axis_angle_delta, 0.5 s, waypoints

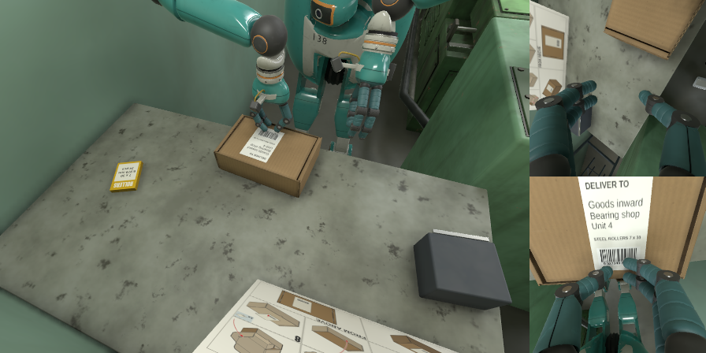R 425 -104 889, 0 0 -100, -12 -99 0, 14, tips 0 -16 146, 12 16 147, -12 15 147. L 453 97 968, 47 -3 -88, -86 -22 -46, 59, tips 0 39 145, 12 -37 147, -12 -37 147. Base. Camera 909 68 1378, -53 -23 -81, -32 94 -5

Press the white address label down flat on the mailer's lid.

right position: 0.0 0.1 -0.9; gripper: 1.4; thumb: 0.0 0.0 0.0; index: 0.0 -0.1 -0.1; middle: 0.0 0.0 0.1
left position: 0.0 0.0 0.0; gripper: 6.0; thumb: 0.0 0.0 0.0; index: 0.0 0.0 0.0; middle: 0.0 0.0 0.0
base: 0.0 0.0 0.0
